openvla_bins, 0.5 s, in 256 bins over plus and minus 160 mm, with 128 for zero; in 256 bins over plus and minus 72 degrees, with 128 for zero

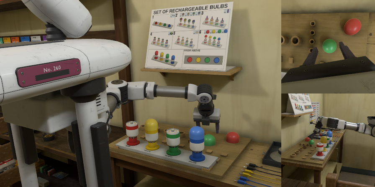R 311 167 1311, 22 75 63, 93 3 -36, 71. Base. Camera 1378, -6 -97 -23

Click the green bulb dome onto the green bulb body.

130 129 130 128 130 129 164 128 128 128
